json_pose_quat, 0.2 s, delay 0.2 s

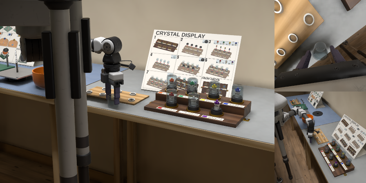R 439 -249 834, 0 0 -100, -87 -49 0, 64. Base. Camera -1148 -323 1355, 96 -2 -29, -2 -100 0
{"arm": {"position": [0.439, -0.249, 0.834], "rotation": [0.000, 0.862, -0.506, 0.003], "gripper": 0.064}, "base": [0.000, 0.000, 0.000]}

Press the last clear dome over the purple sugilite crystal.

{"arm": {"gripper": 0.039}}
